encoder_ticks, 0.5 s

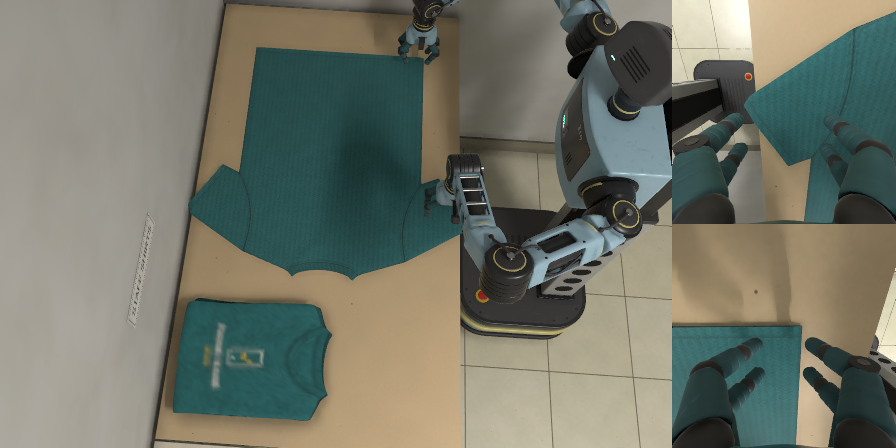R joints 103 73 -123 99 -89 69 24, 447 -399 51, 0 1 -100, -100 0 0, 43, tips 19 -30 131, 19 30 131, -19 30 131, -19 -30 131. L joints 104 36 -116 122 -90 70 83, 364 97 88, 0 0 -100, 100 -1 0, 83, tips 19 49 131, 19 -50 131, -19 -50 131, -19 50 131. Torso joints 685. Base. Camera 623 810 1651, 1 -38 -92, -100 -7 1
3220,2878,648,3170,1036,2832,2325,43,19,-30,131,19,30,131,-19,30,131,-19,-30,131,3226,2459,733,3439,1026,2839,2996,83,19,49,131,19,-50,131,-19,-50,131,-19,50,131,685,0,0,2048

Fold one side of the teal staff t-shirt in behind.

3197,2864,643,3161,1024,2806,2335,44,19,-30,131,19,30,131,-19,30,131,-19,-30,131,3178,2441,701,3418,965,2802,3011,65,19,40,131,19,-41,131,-19,-41,131,-19,41,131,685,0,0,2048
